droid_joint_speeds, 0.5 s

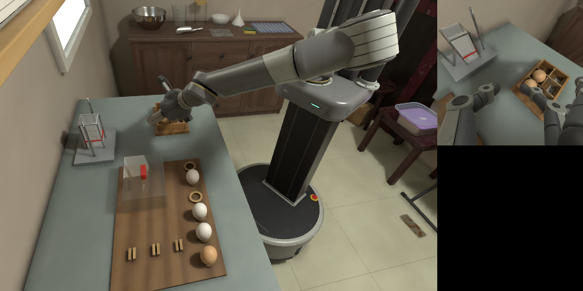R joints -41 65 -67 118 41 16 121, 557 -291 124, 15 -72 -68, -97 -23 3, 39, tips 0 -32 176, 30 124 157, 0 30 178, -30 124 157. Torso joints 794. Base. Camera 940 376 676, -54 -50 -67, -73 68 7

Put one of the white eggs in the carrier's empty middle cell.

[-0.08, -0.43, 0.31, 0.13, -0.01, -0.55, -0.25, 0.74, 0.000, 0.000, 0.000, 0.000, 0.002, 0.000, 0.000, 0.000, 0.000, 0.000, 0.000, 0.000, 0.000, 0.000, 0.000, 0.000]
